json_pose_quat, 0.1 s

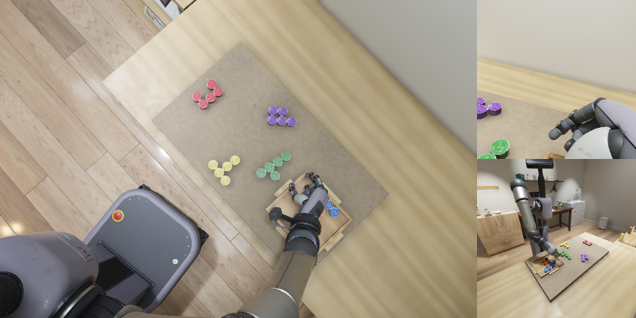R 526 -295 92, 27 58 -77, 94 -35 7, 19, tips 12 17 105, 13 62 106, 5 36 63, -9 34 56. Base. Camera 381 -213 998, 11 8 -99, 61 -79 1
{"arm": {"position": [0.526, -0.295, 0.092], "rotation": [0.165, -0.765, -0.548, -0.295], "gripper": 0.019, "thumb": [0.012, 0.017, 0.105], "index": [0.013, 0.062, 0.106], "middle": [0.005, 0.036, 0.063], "ring": [-0.009, 0.034, 0.056]}, "base": [0.000, 0.000, 0.000]}

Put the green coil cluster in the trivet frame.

{"arm": {"position": [0.533, -0.285, 0.088], "rotation": [0.195, -0.707, -0.625, -0.268], "thumb": [0.013, 0.017, 0.105]}}
